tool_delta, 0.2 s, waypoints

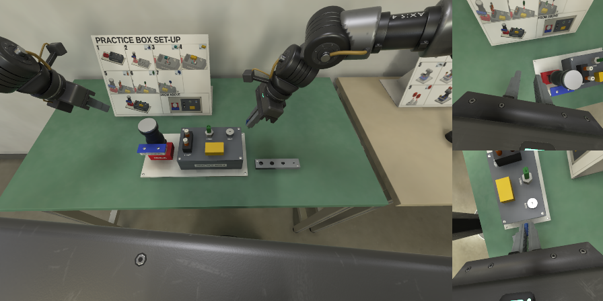R 77 453 385, -40 91 0, -1 -1 100, 6. L -365 393 394, 17 89 42, 93 0 -38, 27. Head 5 58. Camera 622, 0 85 53, 100 0 0

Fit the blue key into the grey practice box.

R539515530500500500494 L500500500500500500500
